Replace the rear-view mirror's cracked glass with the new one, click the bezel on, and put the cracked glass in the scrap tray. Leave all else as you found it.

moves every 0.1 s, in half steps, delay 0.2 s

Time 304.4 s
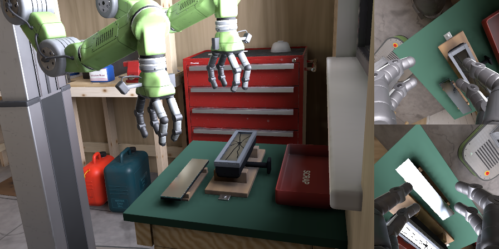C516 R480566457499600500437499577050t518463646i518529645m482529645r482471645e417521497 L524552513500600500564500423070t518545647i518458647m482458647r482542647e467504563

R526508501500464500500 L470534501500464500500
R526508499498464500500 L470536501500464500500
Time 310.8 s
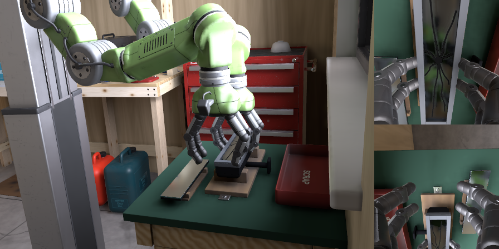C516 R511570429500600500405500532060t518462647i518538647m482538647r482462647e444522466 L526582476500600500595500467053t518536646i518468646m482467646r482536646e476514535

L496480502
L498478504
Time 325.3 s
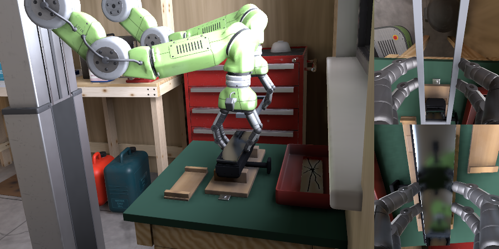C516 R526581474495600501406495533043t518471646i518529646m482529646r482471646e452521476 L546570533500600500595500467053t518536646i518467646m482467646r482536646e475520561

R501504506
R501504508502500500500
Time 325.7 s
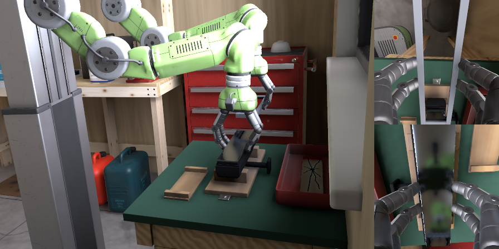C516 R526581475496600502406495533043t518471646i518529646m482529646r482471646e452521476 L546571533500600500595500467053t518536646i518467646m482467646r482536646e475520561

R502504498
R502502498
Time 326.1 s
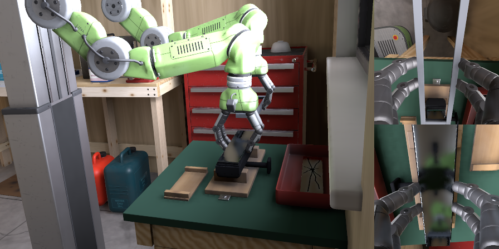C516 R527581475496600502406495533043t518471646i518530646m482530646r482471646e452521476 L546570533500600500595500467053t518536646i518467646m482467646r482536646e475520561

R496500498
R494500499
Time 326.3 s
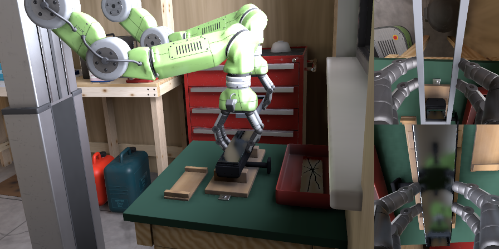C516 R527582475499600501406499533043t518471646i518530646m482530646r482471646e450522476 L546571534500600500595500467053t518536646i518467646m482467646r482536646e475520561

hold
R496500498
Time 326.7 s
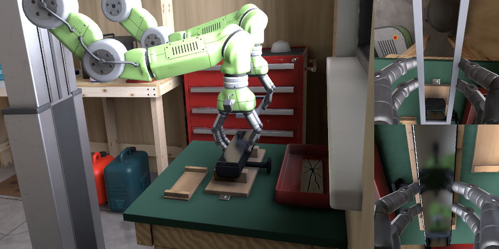C516 R526582475500600500406500533043t518471646i518530646m482529646r482471646e449522476 L546571533500600500595500467053t518536646i518467646m482467646r482536646e475520561

R496502500t500509498i500486497m500486497r500513497
Rt500503499i500495499m500495499r500505499
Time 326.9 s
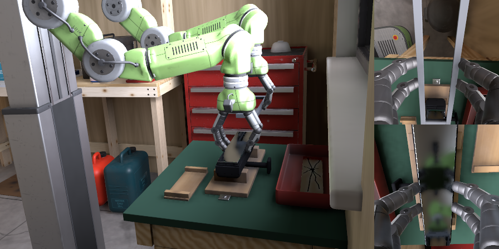C516 R526582475500600500406500533043t518471646i518530646m482529646r482471646e449522476 L546570533500600500595500467053t518536646i518467646m482467646r482536646e475520561

Rt500499500i500501500m500501500r500499500
R498500500t500499500i500501500m500501500r500499500
R498490500t500498500i500502500m500502500r500498500
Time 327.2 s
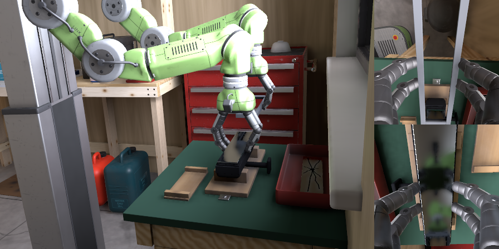C516 R526582475500600500406500533045t518470646i518530646m482530646r482470646e449522476 L546570533500600500595500467053t518536646i518467646m482467646r482536646e475520561

R498476498t500498500i500502500m500502500r500498500 L498498498
R497460492t500495500i500506500m500506500r500495500 L492498487
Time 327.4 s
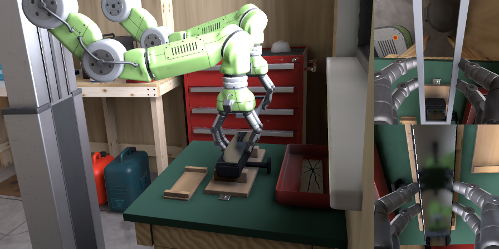C516 R526581475500600500406500533047t518468646i518531646m482531646r482468646e449522476 L546571533500600500595500467053t518536646i518467646m482467646r482536646e475520561

R492454479t500497500i500503500m500503500r500497500 L487500469
R481468452t500493500i500507500m500507500r500492500 L477502442500502502500
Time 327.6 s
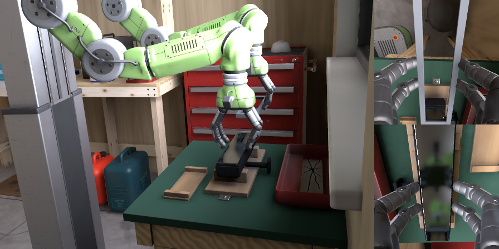C516 R526577474500600500406500533051t518467646i518533646m482533646r482467646e449521476 L546571532500600500595500467053t518536646i518467646m482467646r482536646e475520561

R472484427t500489500i500511500m500511500r500488500e486508483 L469502417e504494483
R466492411t500484500i500516500m500516500r500484500 L463502400e502494464
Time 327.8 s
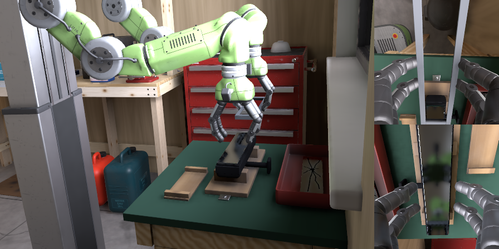C516 R524573469500600500406500533056t518464646i518536646m482536646r482464646e448521475 L544571527500600500594500467053t518536646i518467646m482467646r482536646e475519559

R465494405t500482500i500518500m500518500r500482500e495504489 L460502394500500502500e505496455
R465494403t500482500i500519500m500519500r500482500 L462502392
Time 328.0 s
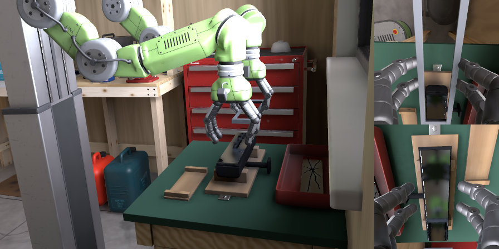C516 R521572460500600500406500533074t518455646i518544647m482544647r482455646e446522473 L540571516499600500594501467053t518536646i518467646m482467646r482536646e475519555

R463494405t500483500i500519500m500519500r500481500 L462504394498500502500
R466492411t500485501i500518500m500518500r500482500 L462502396498500502500
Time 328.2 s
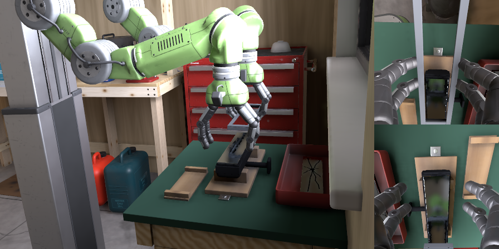C516 R517572449500600501406500533097t518443647i518556647m482556647r482444646e444522471 L536572504498600501594502467053t518536646i518467646m482467646r482536646e475518549

R471494423t500491501 L462502398
R480496444t500493500 L466508409498500502500
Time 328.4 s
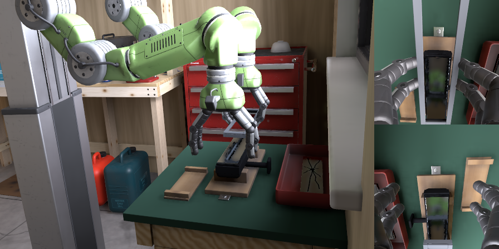C516 R513571439500600501406500533120t518432647i518568647m482568647r482432647e444522469 L532572492498600501594503467053t518536646i518467646m482467646r482536646e476516543

R486496467t500497499 L472514429
R492498487 L483520460
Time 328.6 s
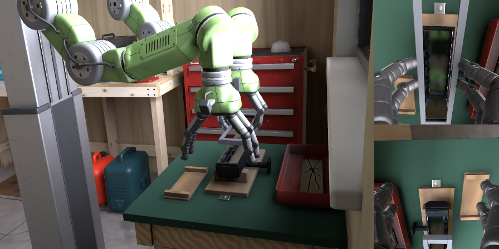C516 R511571432500600501406500533126t518428647i518574647m482574647r482426646e444522467 L528573481497600501594503467053t518536646i518467646m482467646r482536646e477514537

L492524487
L496516500
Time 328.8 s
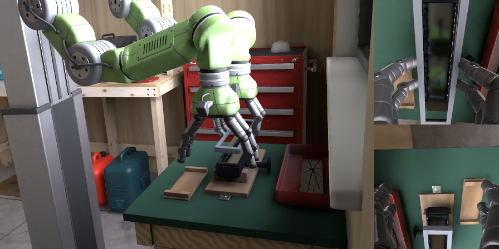C516 R510571430500600501406500533126t518426647i518574647m482574647r482426646e444522466 L526576476497600502594504467053t518536646i518467646m482467646r482536646e478512534

L498504502
R498498504500498498500
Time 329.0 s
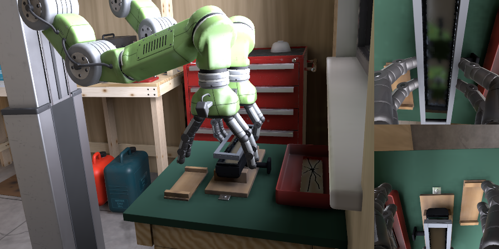C516 R510571430500600500406500533126t518426646i518574647m482574647r482426646e444522466 L526578476496600501594504467053t518536646i518467646m482467646r482536646e478512534

hold
R496498500500500500500
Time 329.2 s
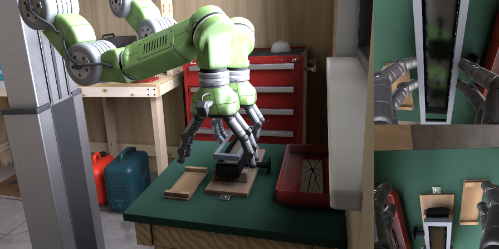C516 R511571430500600500405500532126t518426646i518574647m482574647r482426646e444522466 L526578476496600501594504467053t518536646i518467646m482467646r482536646e478512534

hold
hold
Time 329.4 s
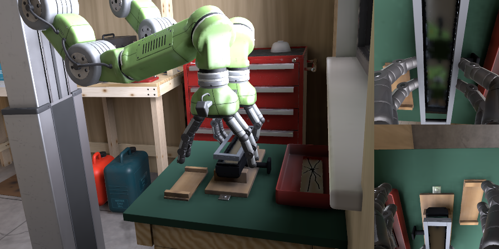C516 R510571430500600500405500532126t518426646i518574647m482574647r482426646e443522466 L526578475497600501594503467053t518536646i518467646m482467646r482536646e478512534

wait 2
R498498504 L498498504
L498498504
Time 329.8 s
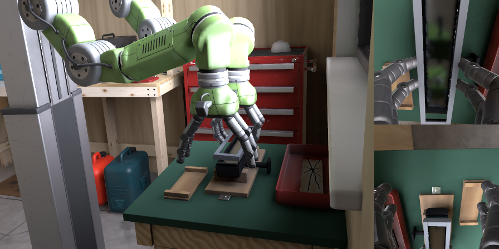C516 R510571430500600500405500532126t518426646i518574647m482574647r482426646e443522466 L526578475497600501594503467053t518536646i518467646m482467646r482536646e478513534

L498498504
hold
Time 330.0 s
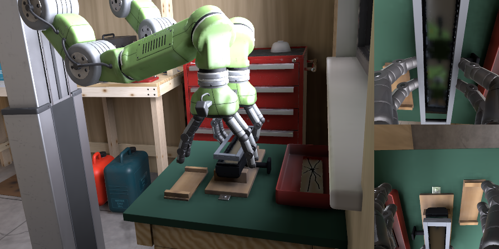C516 R510571430500600500405500532126t518426646i518574647m482574647r482426646e443522467 L526578476497600501594503467053t518536646i518467646m482467646r482536646e477513534

hold
L500508502500498500500
L500516502
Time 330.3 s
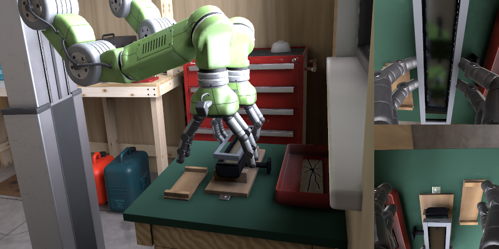C516 R510571430500600500405500532126t518426646i518574647m482574647r482426646e443522467 L526578476497600501594503467053t518536646i518467646m482467646r482536646e477513534

L500516502500498500500
L498510502
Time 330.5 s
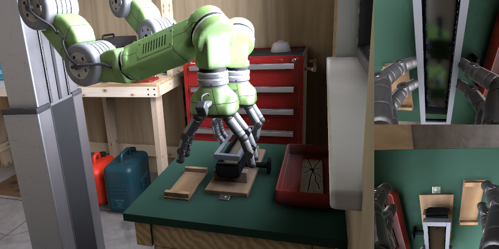C516 R510571430500600500405500532126t518426646i518574647m482574647r482426646e443522467 L526579476496600501594504467053t518536646i518467646m482467646r482536646e478513534

L496506502
L496502500
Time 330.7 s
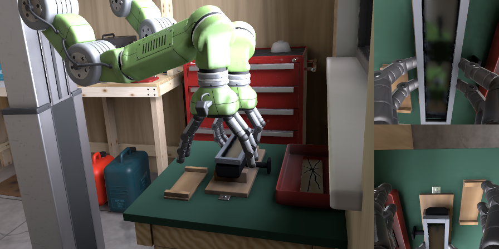C516 R510571430500600500405500532126t518426646i518574647m482574647r482426646e443522467 L527581476496600501595504468052t518536646i518467646m482467646r482536646e478513533

L496502498
R500498502 L496502498502500500500
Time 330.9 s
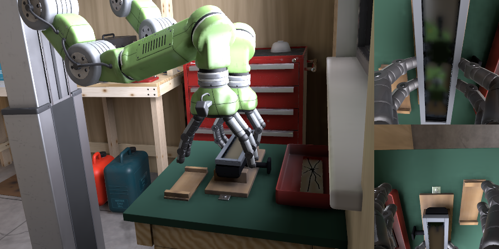C516 R510571430500600500405500532126t518426646i518574647m482574647r482426646e443522467 L526581476497600501595503468052t518536646i518467646m482467646r482536646e478513533

L496500500
L494500501
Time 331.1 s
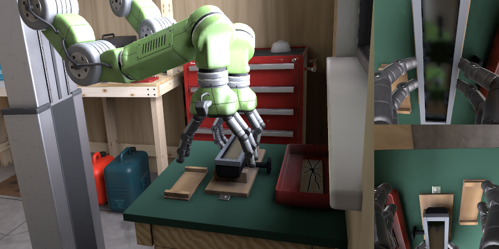C516 R510571430500600500405500532126t518426646i518574647m482574647r482426646e444522467 L526581475497600501595503468052t518536645i518467646m482467646r482535645e478512533

L494502503
L492502503
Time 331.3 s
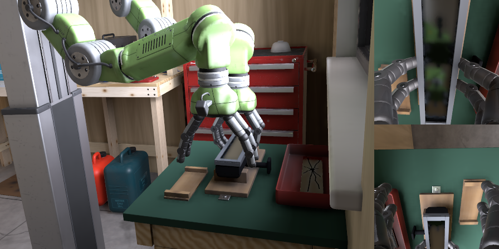C516 R510571430500600500405500532126t518426646i518574647m482574647r482426646e444522466 L526581475497600501595503468052t518536646i518467646m482467646r482536645e478513533

L492502505500500498500
L494502505498500496500
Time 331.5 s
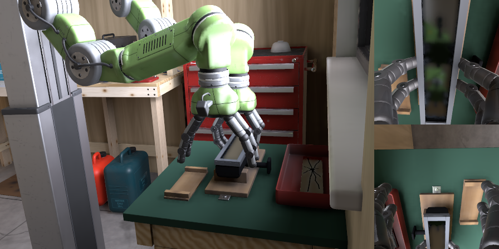C516 R511571430500600500405500532126t518426646i518574647m482574647r482426646e444522466 L526581475497600501595503468052t518536646i518467646m482467646r482536645e477513533

L496506504498500496500
L498508504
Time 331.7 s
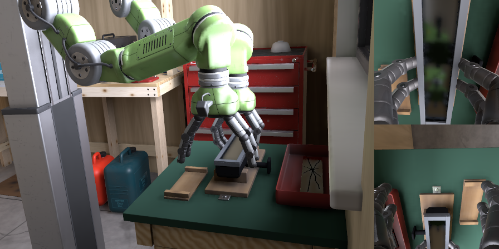C516 R511571430500600500405500532126t518426646i518574647m482574647r482426646e444522467 L526582476499600501595501468052t518536646i518467646m482467646r482536646e476514534

L498514504
L498520504
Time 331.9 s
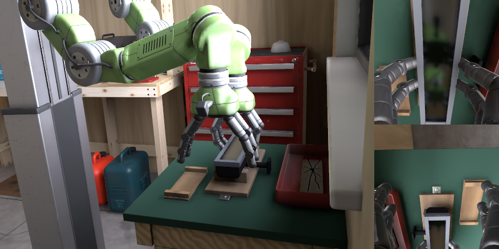C516 R510571430500600500405500532126t518426646i518574647m482574647r482426646e444522467 L526582476500600500595500468052t518536646i518467646m482467646r482536646e476514535

L498526504
L498530504t500460484i500555470m500555470r500444472
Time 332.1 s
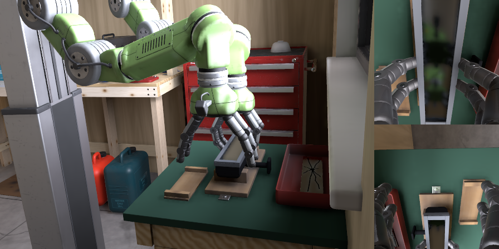C516 R510571430500600500405500532126t518426646i518574647m482574647r482426646e444522466 L526582475500600500595500468052t518536645i518467646m482467646r482535645e476514534

L496528504
hold
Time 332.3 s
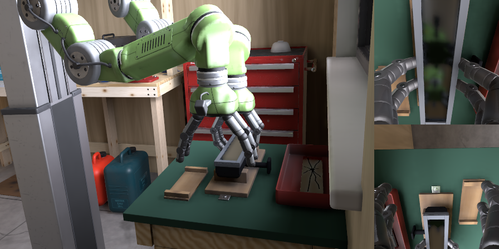C516 R510570431500600500405500532126t518426646i518574647m482574647r482426646e444522466 L526582475500600499595500468052t518535645i518467646m482467646r482535645e477514534

L496518504
L496508504
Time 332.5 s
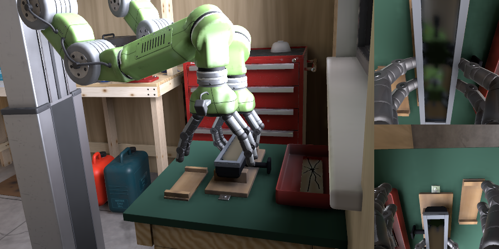C516 R510570431500600500405500532126t518426646i518574647m482574647r482426646e444522466 L526582475500600499595499468052t518535645i518467646m482467646r482535645e477514534

L496498504
L496490504
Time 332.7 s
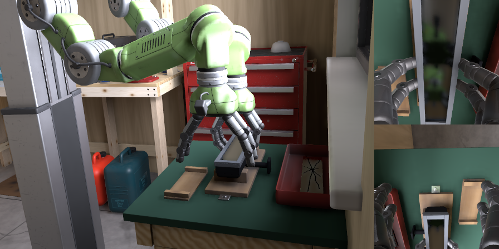C516 R510571431500600500405500532126t518426646i518574647m482574647r482426646e444522466 L526582476500600500595500468052t518535645i518467646m482467646r482535645e477514534

L496490502
L496490502
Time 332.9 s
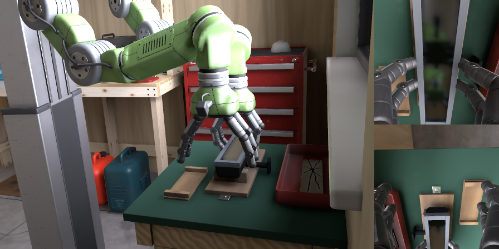C516 R511571430500600500405500532126t518426646i518574647m482574647r482426646e444522466 L526582476499600500595501468052t518536645i518467646m482467646r482535646e476514535

hold
hold
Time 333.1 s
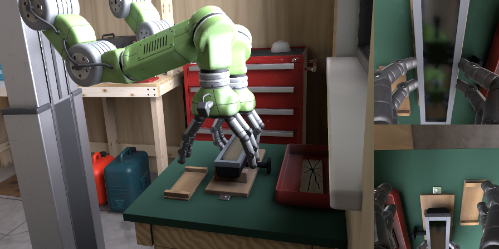C516 R511571430500600500405500532126t518426646i518574647m482574647r482426646e444522466 L526582476500600500595500468052t518536645i518467646m482467646r482536646e476514535

L498494502t500468490i500544481m500544481r500454482
L498498502t500489498i500517497m500517497r500483497
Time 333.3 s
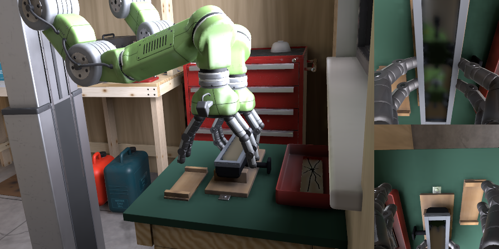C516 R511571430500600500405500532126t518426646i518574647m482574647r482426646e443522467 L526582476500600500595500468052t518536645i518467646m482467646r482536646e476514535

Lt500501500i500500501m500500501r500500501
R496498504 L498496502
R489494505 L498484502t500500499i500499500m500499500r500500499
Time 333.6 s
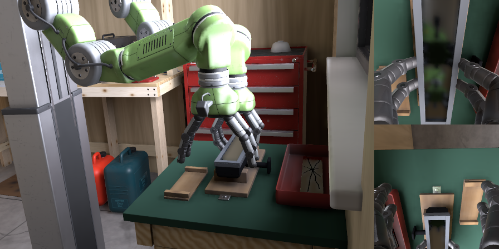C516 R510571430500600500405500532126t518426646i518574647m482574647r482426646e443522467 L526582476500600500595500468054t518537646i518467647m482466647r482537646e476514535

R479490508 L496470502t500500499i500499499m500499499r500500499
R465482514 L487450506t500503500i500495499m500495499r500503499
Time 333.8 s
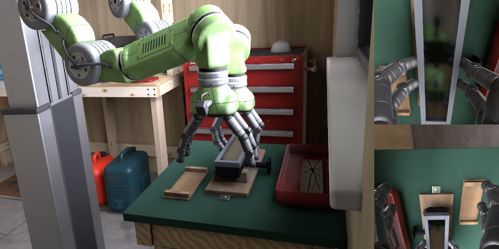C516 R510571431500600500405500532126t518426646i518574647m482574647r482426646e443522467 L526581476500600500595500468057t518539646i518465647m482465647r482539647e476514535

R452478519 L471438513t500510501i500487499m500488499r500510500
R448474520 L444440522t500515501i500483500m500483500r500515500
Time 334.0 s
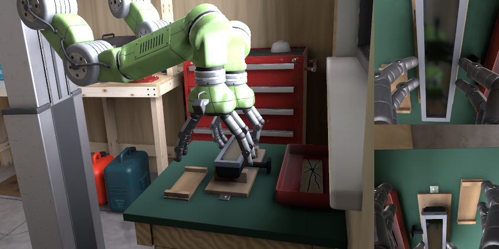C516 R507569431500600500405500532126t518426646i518574647m482574647r482426646e440522469 L526577476500600500595500468057t518538645i518465647m482465647r482538646e475514535

R448476518 L419448529t500517501i500481500m500481500r500518501
R450476518 L409454532502502502500t500518500i500481500m500481500r500518500
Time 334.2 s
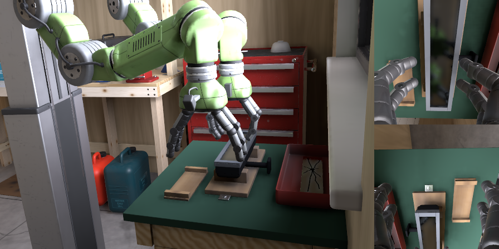C516 R502567433500600500405500532126t518426646i518574647m482574647r482426646e435522471 L522570477501600499595499468071t518545646i518458646m482458646r482544646e471516538

R454478519 L415460530t500519500i500482500m500482500r500518500
R463482514 L436472521t500513501i500483500m500483500r500516500
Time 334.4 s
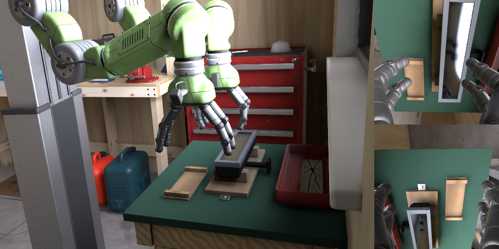C516 R496564435501600500405501533126t518426646i518574647m482574647r482426646e430521473 L512565480501600499595499468094t518556647i518446647m482446647r482555647e465518543

R473488509 L459482515
R485494506 L481492508t500503500
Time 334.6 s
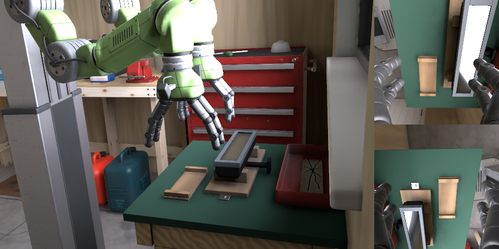C516 R492562437501600500405501532126t518426646i518574647m482574647r482426646e427520475 L504561483501600499594499467118t518568647i518434647m482434647r482566647e461519546

L494498503
Lt500502499
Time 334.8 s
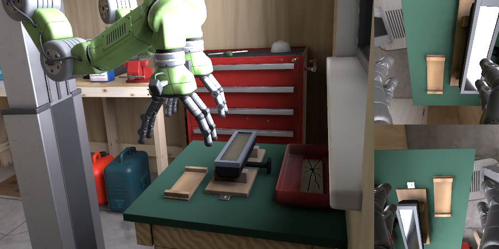C516 R489561438501600500405501532126t518426646i518574647m482574647r482426646e426520476 L500559484501600500594499467126t518572647i518426647m482426647r482574647e460518547

hold
hold
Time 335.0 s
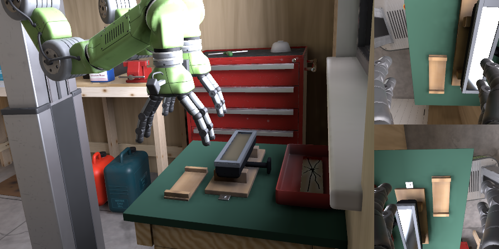C516 R489561438500600500405500532126t518426646i518574647m482574647r482426646e426520476 L500559484500600500594500467126t518573647i518426647m482426647r482574647e460518546

hold
hold
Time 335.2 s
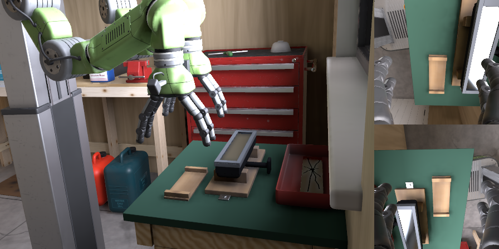C516 R489561438500600500405500532126t518426646i518574647m482574647r482426646e426520476 L500559484500600500594500467126t518574646i518426647m482426647r482574647e461518546

R496500502
hold
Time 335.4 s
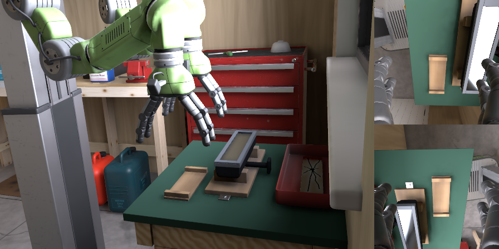C516 R489561438500600500405500532126t518426646i518574647m482574647r482426646e426520476 L500559484500600500594500467126t518574646i518426647m482426647r482574647e461518546

hold
hold
